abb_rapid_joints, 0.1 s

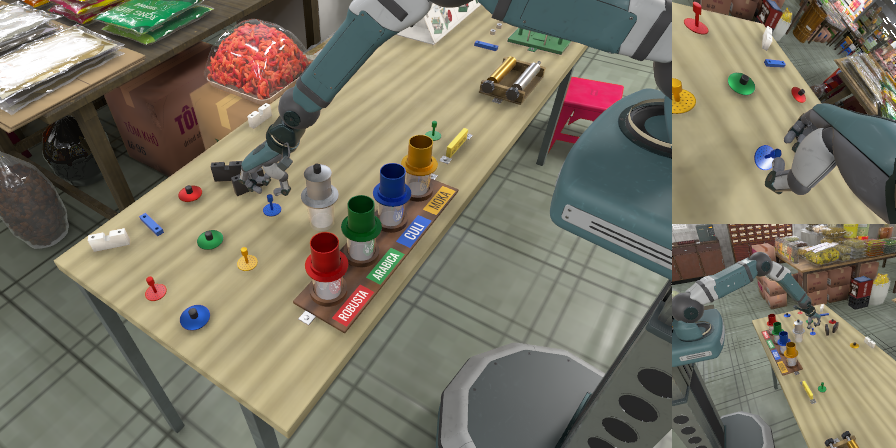R joints -22 69 74 8 0, 668 264 45, -12 -5 -99, 92 37 -13, 16, tips 17 25 107, 17 68 108, 6 44 75. Torso joints 771. Base. Camera -3 754 775, 49 -50 -71, -75 -66 -5
MoveAbsJ [-22.2,68.6,73.7,8.0,0.2], vmax, fine, tool0;
g_MoveTo 16.3;
Set_thumb [17.2,24.7,106.8];
Set_index [17.1,68.5,107.9];
Set_middle [6.2,43.5,74.6];
Set_torso [771.2];
Set_base [0.0,0.0,0.0];

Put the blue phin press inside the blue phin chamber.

MoveAbsJ [-22.2,70.1,72.9,7.3,0.2], vmax, fine, tool0;
g_MoveTo 10.2;
Set_thumb [17.1,28.9,106.8];
Set_index [17.1,64.2,107.8];
Set_middle [6.2,43.5,74.8];
Set_base [0.2,0.0,0.0];
